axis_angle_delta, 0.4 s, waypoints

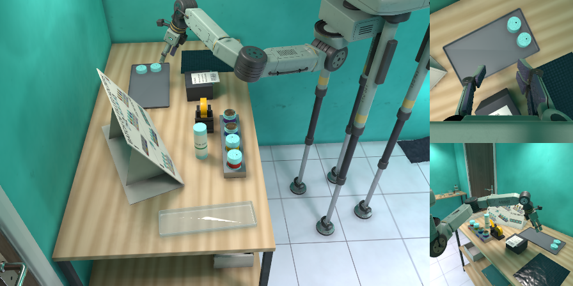R 764 -354 155, 31 -30 -90, -69 -73 0, 62. Base. Camera 1075 1052 1031, -25 -67 -70, -93 36 -2

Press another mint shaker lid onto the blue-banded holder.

position: 1.7 -9.8 -2.4; rotation: -0.06 -0.04 -1.00 6.9
base: 0.0 0.0 0.0
